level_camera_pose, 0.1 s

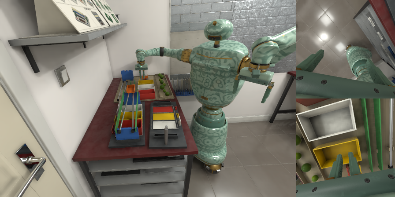R -85 477 1236, 0 100 -2, -100 0 -3, 17. L 448 342 572, -1 100 0, -62 0 78, 110. Base. Camera 592, -3 50 87, 100 6 0
R479619559500600498400500497017 L612586393499600500438500578110 B500500500

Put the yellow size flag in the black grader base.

R473620574500600499400500496017
